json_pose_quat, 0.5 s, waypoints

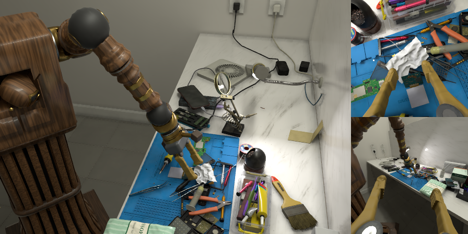R 427 -106 976, 2 99 -11, 96 -5 -27, 100. L 476 407 793, 41 31 -86, 65 -76 3, 56. Camera 1059 -8 1499, -69 42 -58, 53 85 -2
{"right": {"position": [0.427, -0.106, 0.976], "rotation": [0.528, -0.599, -0.445, -0.406], "gripper": 0.100}, "left": {"position": [0.476, 0.407, 0.793], "rotation": [0.077, -0.902, -0.339, -0.256], "gripper": 0.056}}

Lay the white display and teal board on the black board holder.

{"right": {"position": [0.427, -0.106, 0.977]}, "left": {"position": [0.475, 0.409, 0.792], "rotation": [0.085, -0.895, -0.365, -0.244]}}
